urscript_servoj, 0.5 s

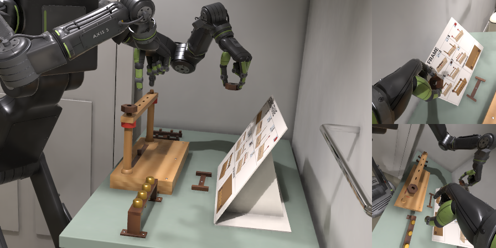R joints 74 23 -56 92 100 -90 -38, 432 -8 321, -1 0 -100, -28 96 0, 37, tips 15 11 124, 15 82 125, 6 44 74, -10 40 66, -22 39 60. L joints 49 49 -25 110 51 -95 29, 516 295 302, -1 0 -100, -100 5 1, 21, tips 15 -22 124, 15 -71 125, 6 -45 63, -10 -43 56, -22 -42 51. Torso joints 461. Base. Camera 1242 -960 547, -56 79 -25, 80 59 7
servoj([1.2876, 0.3933, -0.9697, 1.6094, 1.7382, -1.5669, -0.6717]) # right
rq_move(156) # right
set_thumb([0.015, 0.011, 0.124]) # right
set_index([0.015, 0.082, 0.125]) # right
set_middle([0.006, 0.044, 0.074]) # right
set_ring([-0.010, 0.040, 0.066]) # right
set_little([-0.022, 0.039, 0.060]) # right
servoj([0.8527, 0.8524, -0.4343, 1.9123, 0.8898, -1.6594, 0.5094]) # left
rq_move(199) # left
set_thumb([0.015, -0.022, 0.124]) # left
set_index([0.015, -0.071, 0.125]) # left
set_middle([0.006, -0.045, 0.063]) # left
set_ring([-0.010, -0.043, 0.056]) # left
set_little([-0.022, -0.042, 0.051]) # left
set_torso([0.461])
set_base([0.000, 0.000, 0.0000])

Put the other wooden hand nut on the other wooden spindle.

rq_move(157) # right
set_index([0.015, 0.083, 0.125]) # right
set_ring([-0.010, 0.040, 0.065]) # right
set_little([-0.021, 0.039, 0.060]) # right
servoj([0.8738, 0.8224, -0.4572, 1.9353, 0.8477, -1.6923, 0.5682]) # left
rq_move(238) # left
set_thumb([0.016, -0.038, 0.121]) # left
set_index([0.017, -0.054, 0.121]) # left
set_middle([0.006, -0.045, 0.062]) # left
set_little([-0.021, -0.042, 0.051]) # left
set_base([0.000, 0.000, -0.0006])
